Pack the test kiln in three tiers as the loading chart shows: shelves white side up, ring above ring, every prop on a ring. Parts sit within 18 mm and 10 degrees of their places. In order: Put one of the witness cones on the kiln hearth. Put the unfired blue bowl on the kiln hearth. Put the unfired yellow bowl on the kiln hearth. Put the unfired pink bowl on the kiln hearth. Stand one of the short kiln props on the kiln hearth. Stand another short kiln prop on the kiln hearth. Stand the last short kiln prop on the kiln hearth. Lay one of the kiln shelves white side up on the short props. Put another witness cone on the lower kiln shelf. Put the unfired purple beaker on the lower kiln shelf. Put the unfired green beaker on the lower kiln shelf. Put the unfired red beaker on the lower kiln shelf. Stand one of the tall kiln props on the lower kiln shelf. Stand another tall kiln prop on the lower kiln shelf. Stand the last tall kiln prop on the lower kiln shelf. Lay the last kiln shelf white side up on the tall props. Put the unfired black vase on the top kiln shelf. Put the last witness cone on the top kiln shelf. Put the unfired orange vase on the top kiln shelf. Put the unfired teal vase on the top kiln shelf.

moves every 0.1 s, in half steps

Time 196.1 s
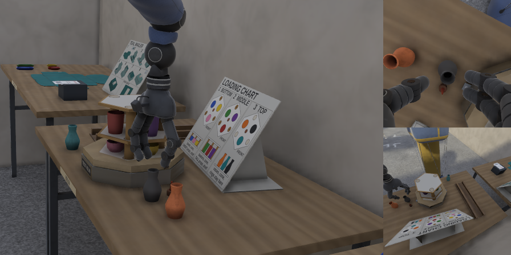C515 R485599542500600500425500567055t500460676i515537678m485538678e454466450

hold
R498514501t500505500i500495500m500495500
R500534500t500512500i500487500m500488500
R498542501t500513500m500487500
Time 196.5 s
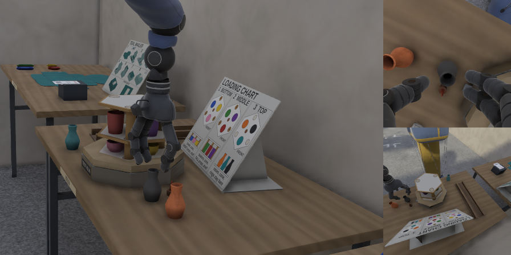C515 R485602542500600500425500567051t500462677i515536678m485536678e455467450

R498536501t500513500i500487500m500487500
R498526501t500513500i500487500m500487500
R498514501t500503499i500498499m500498499
R496504502t500505499i500496499m500496499
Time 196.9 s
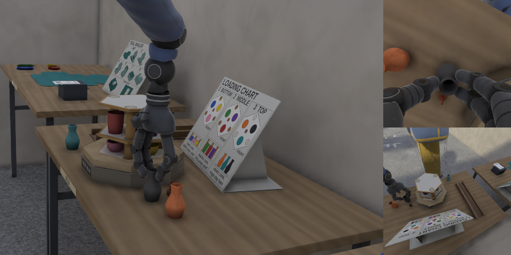C515 R485609542500600500425500567023t500477677i515522678m485522678e456470452

R496500502t500504500i500496500m500496500
Ri500496500m500496500
R498498501t500504500i500495500m500495500
Rt500503499i500498499m500498499
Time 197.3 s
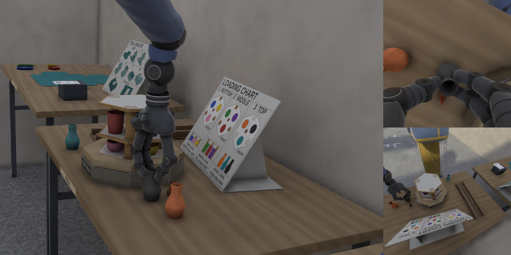C515 R485609542500600500425500567018t500480677i515520678m485520678e456470452

Rt500507497i500495498m500495498
Rt500511495i500492497m500492497
hold
R496492502t500511496i500491497m500491497
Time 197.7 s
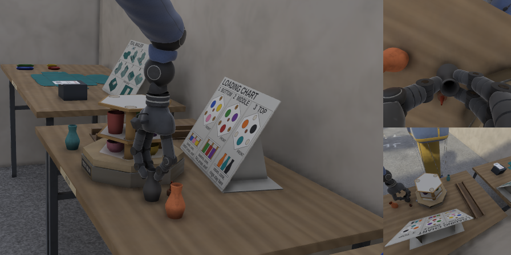C515 R485609542500600500425500567015t500481676i515519678m485519678e456471452

R496470502
R497442504e491476491
R497416513e494464492
R498398523e496462496
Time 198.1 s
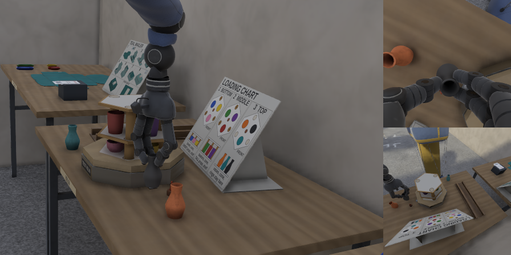C515 R485597543500600500425500567015t500481676i515519678m485519678e454467450

R497390533e502456504
R493398539e506464513
R495396547e511460521
R492400551e513458527
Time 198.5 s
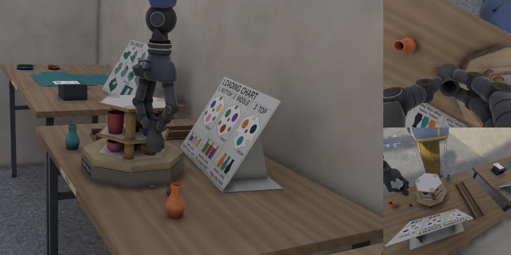C515 R484575552500600500425500567015t500481676i515519678m485519678e455458452

R491398558e517454534
R490404561e519456538
R490408565e521456546
R488412569e521452550
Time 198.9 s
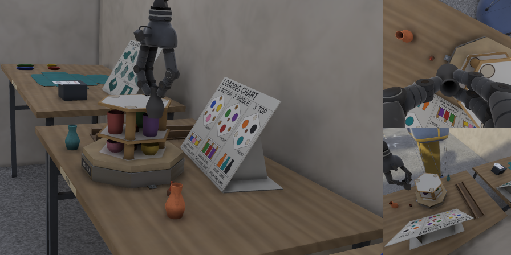C515 R483556564500600500426500567015t500481676i515519678m485519678e459447460

R488418578e519424564
R486428583e515400580
R485450586e516420581
R485476581e522462574
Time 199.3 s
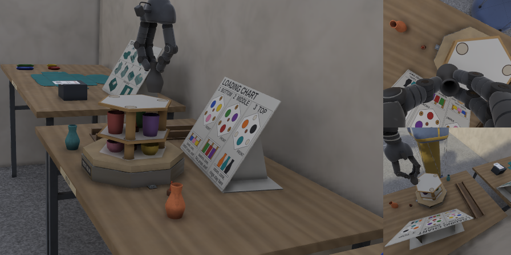C515 R480544582500600500426501567015t500481676i515519678m485519678e463430477

R489512564e524498557
R495536543e522518540
R496546522e517528521
R495540507e511526508
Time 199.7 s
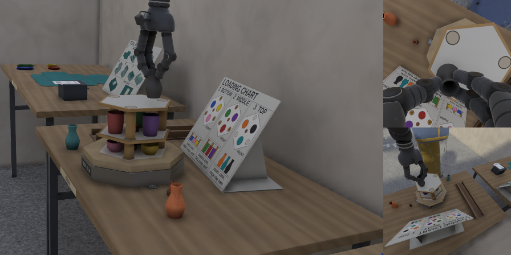C515 R479551589500600499426500567015t500481676i515519678m485519678e468431487

R494522501
hold
hold
R498496501
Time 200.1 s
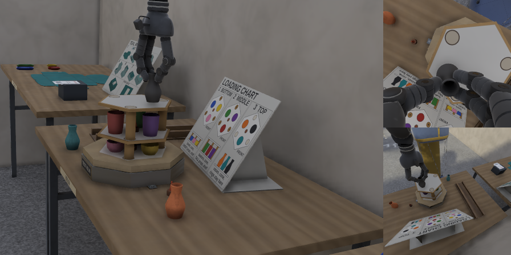C515 R479553589500600500425500567015t500481676i515519678m485519678e468432488

hold
hold
hold
R497498499
hold
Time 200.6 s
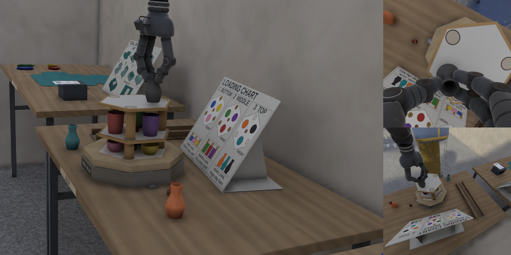C515 R479553589500600500425500567015t500481676i515519678m485519678e468432488

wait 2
R496498502
R494502501
R493506499
R495506498
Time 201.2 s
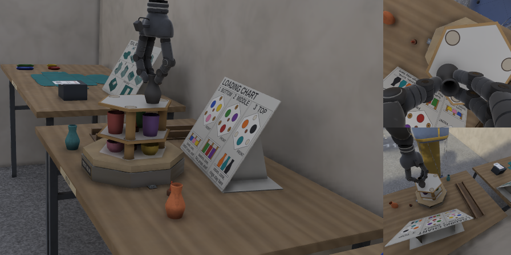C515 R479555589500600500425500567015t500481676i515519678m485519678e468433487

R497506499
R498506501
R496506502
R496496502
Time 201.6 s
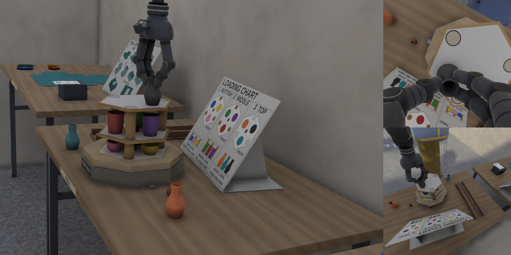C515 R479556589500600500426500567015t500481676i515518677m485519677e469434487

hold
hold
hold
R496496500
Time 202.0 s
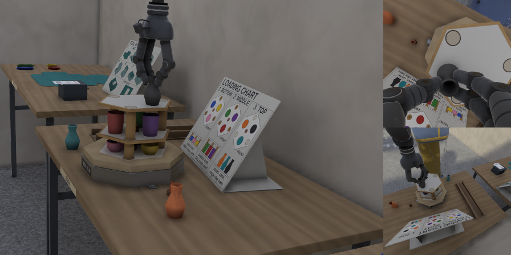C515 R479556589500600500425500567015t500481676i515518678m485519678e469434487

hold
Rt500505499i500496499m500495499
Rt500500499i500499500m500499500
Rt500499500i500501500m500501500
Rt500498500i500503500m500503500
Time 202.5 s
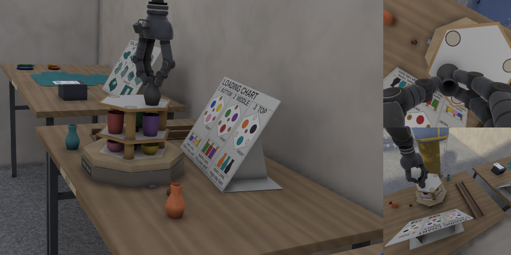C515 R479556589500600500425500567017t500480676i515519678m485519678e468434487

Rt500497500i500504500m500504500
R496496502t500491500i500509500m500509500
Rt500488500i500511500m500510500
Rt500491500
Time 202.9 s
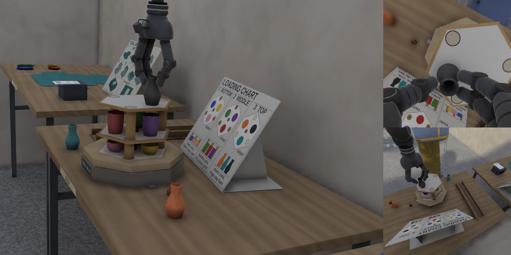C515 R479555589500600500425500567033t500471676i515527678m485528678e469434487

R498486501
R498468501
R496452502
R496444502
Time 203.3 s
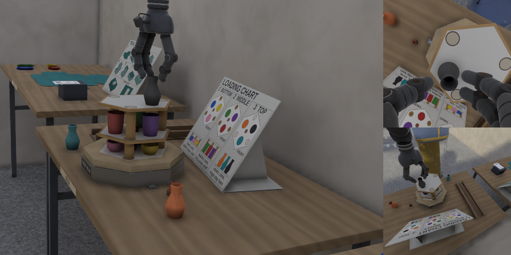C515 R479550589500600500425500567042t500467676i515532678m485532678e467431486

R496452502
R498474501
hold
hold
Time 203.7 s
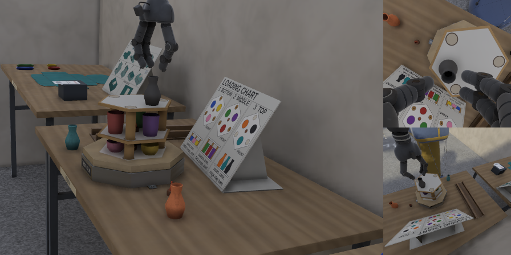C515 R479544589500600500426500567042t500467676i515532678m485532678e466429485

hold
Rt500497501i500503501m500503501
Rt500482505i500517504m500517504
Rt500466505i500532504m500532504
